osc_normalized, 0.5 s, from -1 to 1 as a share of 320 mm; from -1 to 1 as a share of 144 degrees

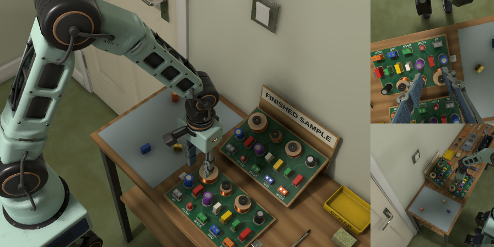R 408 -141 153, 1 0 -100, -5 100 0, 43. Base. Camera -57 -614 1131, 42 48 -77, 74 -67 -1

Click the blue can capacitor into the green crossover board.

[0.023, -0.165, 0.147, -0.001, 0.001, 0.030, -0.70, 0.000, 0.000, 0.000]
